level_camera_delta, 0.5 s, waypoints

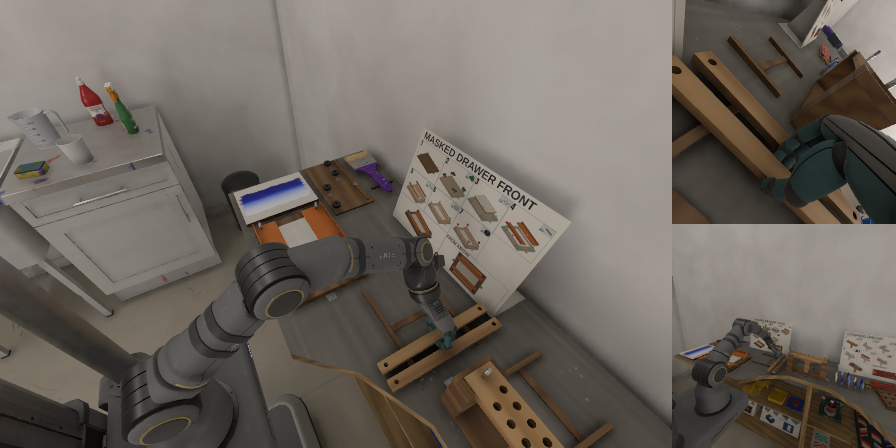R 194 676 310, 0 100 0, 47 0 -88, 19, tips 13 23 104, 17 55 105, 3 55 105. Base. Camera 703, -4 71 71, 100 5 0

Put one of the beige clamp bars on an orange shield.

R499466501501500500485t501513496i500491498m500496499 B500500500
